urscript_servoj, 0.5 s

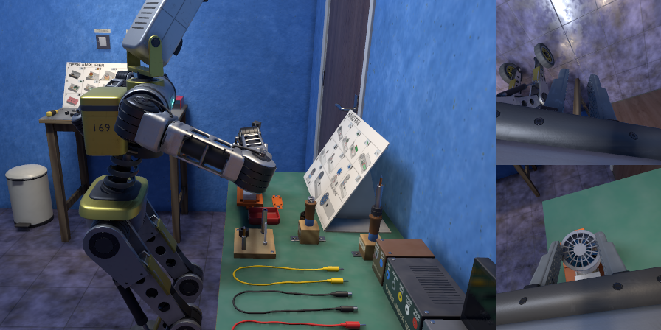R joints 68 17 -88 108 -119 44 10, 354 152 90, 9 74 -67, 99 -11 1, 46. L joints -63 9 103 113 -109 115 75, -119 534 113, 0 0 -100, 65 76 0, 27. Torso joints 379. Base. Camera 217 -1203 570, 9 94 -33, 100 -9 2
servoj([1.1947, 0.2948, -1.5400, 1.8852, -2.0706, 0.7748, 0.1727]) # right
rq_move(149) # right
servoj([-1.1048, 0.1536, 1.7983, 1.9796, -1.9046, 2.0077, 1.3035]) # left
rq_move(193) # left
set_torso([0.379])
set_base([0.000, 0.000, 0.0000])

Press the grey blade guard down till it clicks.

servoj([1.1718, 0.2767, -1.5746, 1.8434, -2.0866, 0.7914, 0.1642]) # right
servoj([-1.1058, 0.1603, 1.7973, 1.9807, -1.9037, 2.0118, 1.3112]) # left
set_torso([0.377])
set_base([0.000, 0.000, -0.0001])
